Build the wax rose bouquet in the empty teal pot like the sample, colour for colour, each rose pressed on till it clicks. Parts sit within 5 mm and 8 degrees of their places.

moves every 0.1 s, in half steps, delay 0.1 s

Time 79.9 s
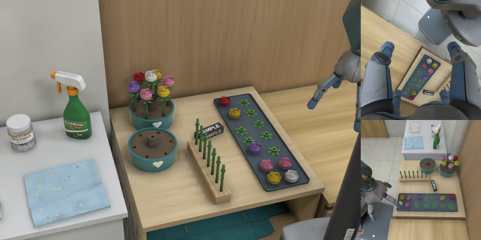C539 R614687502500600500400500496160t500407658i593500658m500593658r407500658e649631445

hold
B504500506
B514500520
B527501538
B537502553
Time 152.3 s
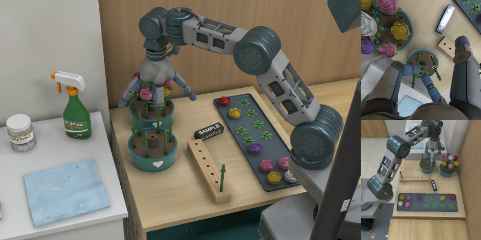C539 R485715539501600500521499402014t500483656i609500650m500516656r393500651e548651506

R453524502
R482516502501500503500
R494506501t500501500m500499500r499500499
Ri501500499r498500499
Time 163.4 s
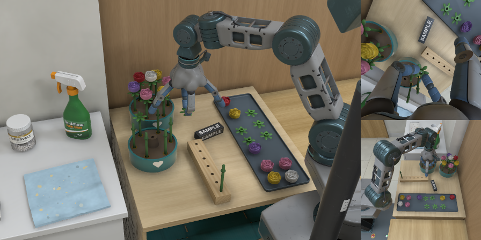C539 R510719536500600501517501401014t500483656i607500651m500516656r393500651e572641503

R414488438500492500500
R414494441500494500500
R418504446500494500500
R435516460m500497499
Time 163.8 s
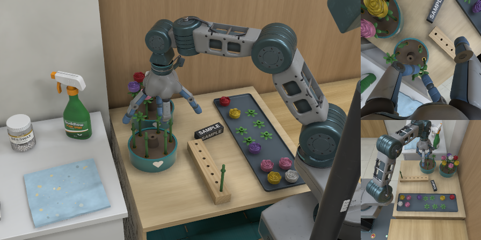C539 R490716521500600500524500403014t500483656i607500651m500516656r393500651e557644498

R461522476
R484516491
hold
hold
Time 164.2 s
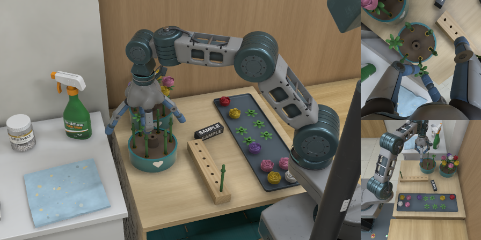C539 R480719515501600500525500403014t500483656i607500651m500516656r393500651e549648495

hold
R500502500
R501504498
R501506498
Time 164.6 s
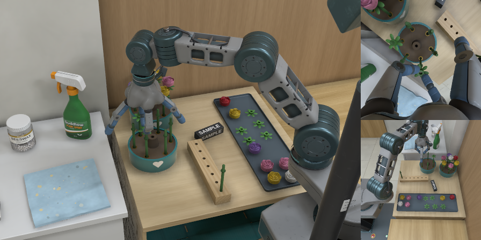C539 R480719515500600500525500403014t500483656i607500651m500516656r393500651e549648495

R500508500
R502512501
R502512501
R500512500
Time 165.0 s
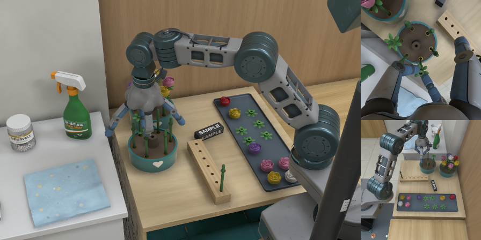C539 R480721515500600500525500403014t500483656i607500651m500516656r393500651e549648495

R500512500
R500510500
R501510498
R501510498t500501500
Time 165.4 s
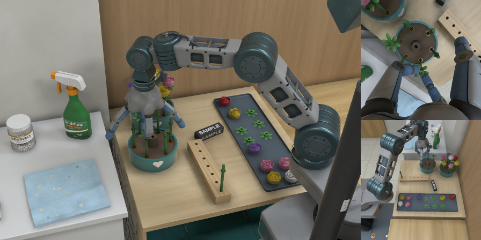C539 R480724515500600500525500403014t500483656i607500651m500516656r393500651e549649496

R500510500
R499512502m500496498
R500510500t500502499
hold
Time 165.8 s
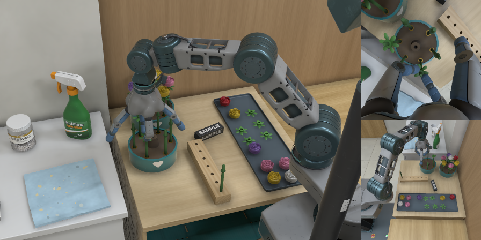C539 R480726515500600500525500403014t500483657i607500651m500515656r393500651e548649496

Rm500497499
hold
hold
Rt500501500m500498499
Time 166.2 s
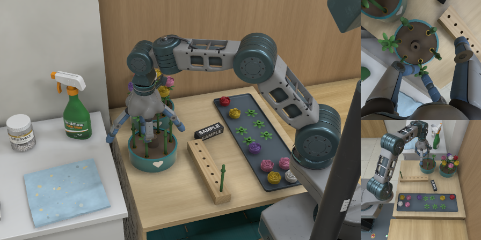C539 R480727515500600500525500403014t500483656i607500651m500516656r393500651e548649496

Rt500499500m500500499
Rt500498500m500502500
Rt500496500m500504500
hold
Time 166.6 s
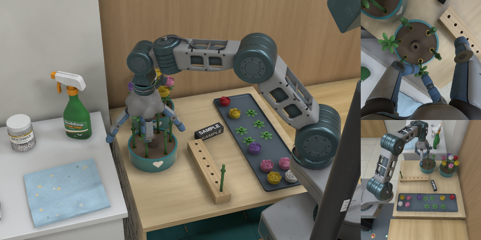C539 R480727515500600500525500403015t500482657i607500651m500516656r393500651e548649496

Ri508500495m500504501r492500495
Rt500498500i511500492m500504501r488500492
Rt500498501i512500491r487500491
Ri510500492r490500493
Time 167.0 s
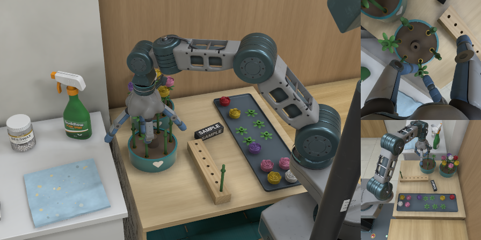C539 R480727515500600500525500403023t500478657i613500647m500521656r387500647e548649496

Rr494500495
Ri504500497m500501501r497500497
Ri502500498r498500498
R500494500i501500499
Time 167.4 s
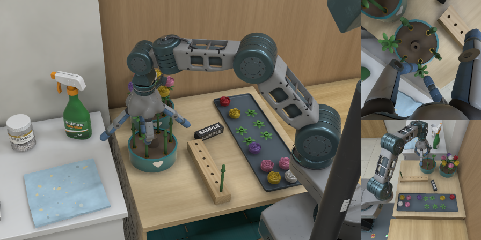C539 R480727515500600500525500403027t500477658i623500639m500523657r377500639e548649496

R500484500
R500474500
R500466500
R516460509500502500500e521494505
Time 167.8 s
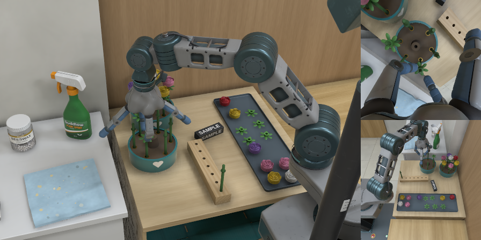C539 R480723515500600500525500403028t500477658i623500638m500523658r376500639e549649496

R545456526500508500500
R573466543500516500500
R589486551500522500500
R595504556498526499500
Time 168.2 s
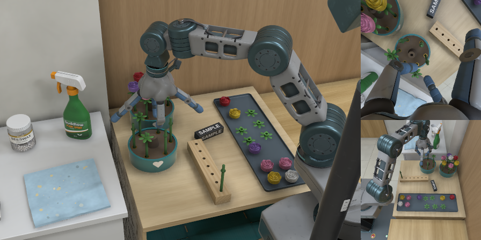C539 R491715521500600501518501402028t500477658i623500638m500523658r376500639e557645498

R598512558498528499500
R597520557500528500500
R596524554500530500500
R596528554500530500500
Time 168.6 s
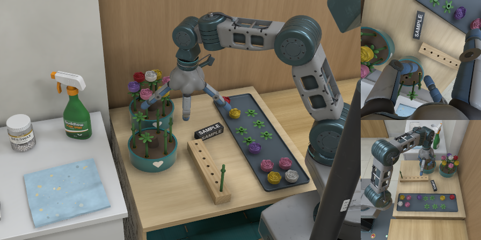C539 R511719533500600500497500400028t500477658i623500638m500523658r376500639e573640502

R594530555500530500500
R592534553500530500500
R592538553498530499500
R592542553499530497500
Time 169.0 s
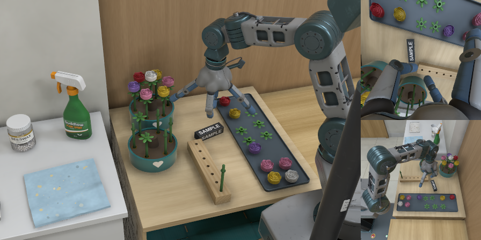C539 R532726545499600500474500403028t500477658i623500638m500523658r376500639e586638505

R589548551501528498500
R584556548500526500500
R578564546500524500500
R560564536500518500500
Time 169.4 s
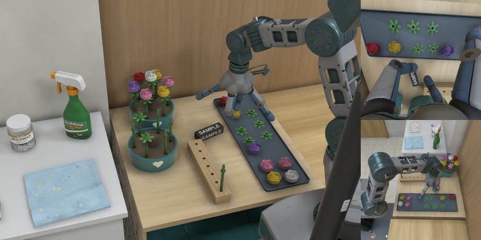C539 R548735555500600499457499410028t500477658i623500638m500523658r376500639e594639509

R537558521503510499500
R518540510
hold
R500502500500500500500
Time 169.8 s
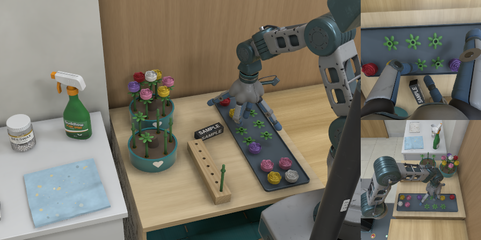C539 R558748560500600500449500414028t500477658i623500638m500523658r376500639e596642514

hold
hold
R500500500
R500502500
R500516500500498500500
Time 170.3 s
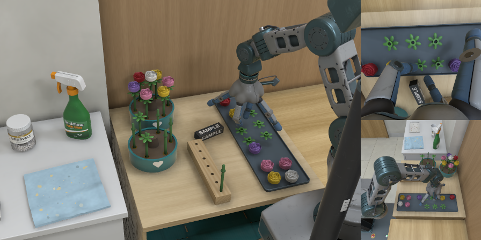C539 R557748560500600500449500414028t500477658i623500638m500523658r376500639e596642514

R500530500
R500536500
R500536500
R500528500
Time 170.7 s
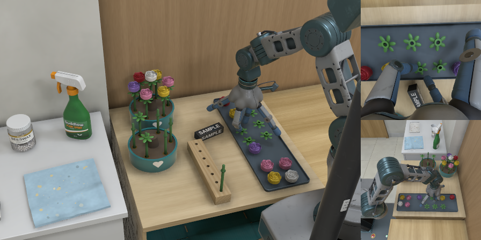C539 R557754560500600500450500413028t500477658i623500638m500523658r376500639e594644516

R500518500
R500508500
R500504500
hold
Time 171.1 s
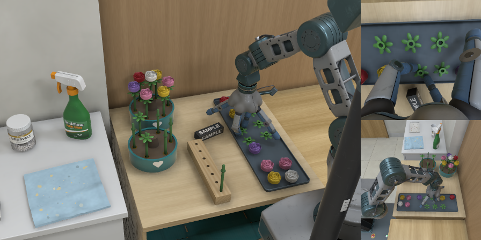C539 R557757560500600500450500414028t500477658i623500638m500523658r376500639e593645518

hold
Rt500511500m500489500
Rt500503499i499500501m500495498
Rt500505498i495500504m500492497r503500503
Rt500505498i493500506m500492497r506500505
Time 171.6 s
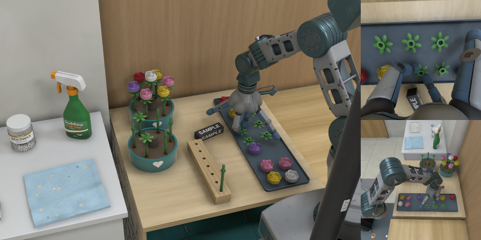C539 R557757560500600500450500414016t500482657i623500639m500517657r376500639e593645518

Ri493500505r507500506
Rt500504499i493500505r506500505
Ri494500505r506500505
Ri496500503r504500503
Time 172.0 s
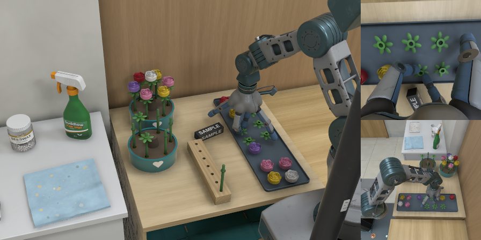C539 R557757560500600500450500414013t500484657i614500645m500516657r384500645e593645518

Ri495500504r502500501
R500492500i495500503r499500499
R500470500
R496444495t500503499m500496498
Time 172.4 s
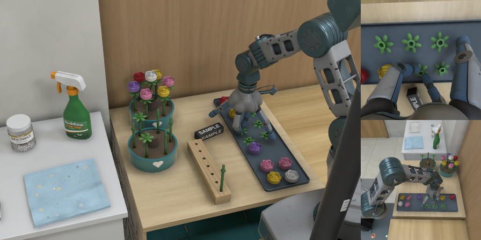C539 R557756560500600500450500414013t500484657i609500650m500516657r386500647e593645518

R485422487500502500500i501500500
R468412476500504500500m500495498
R451414462500506500500t500503498i499500500m500495497r501500500
R435424453498508499500i501500499r501500501
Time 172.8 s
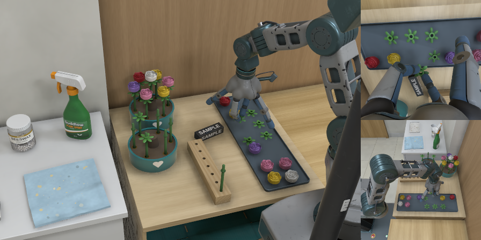C539 R553739556500600501448500415013t500484657i609500650m500516657r385500646e596639511

R423436449498508499500i501500499r503500502
R416446449498508499500i499500501r504500503e470498480
R413450450500508500500i498500501r502500501
R409456452500508500500r502500501
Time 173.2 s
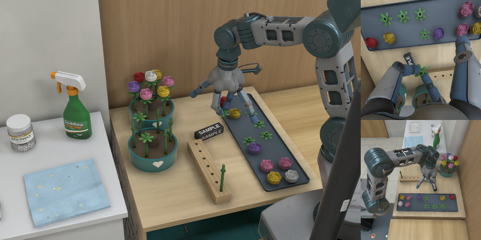C539 R536726546500600500443500418013t500484657i608500650m500516657r388500648e591637504

R404462453500508500500
R401470456497510501500r503500502
R401472461499510502500
R397476463500508500500
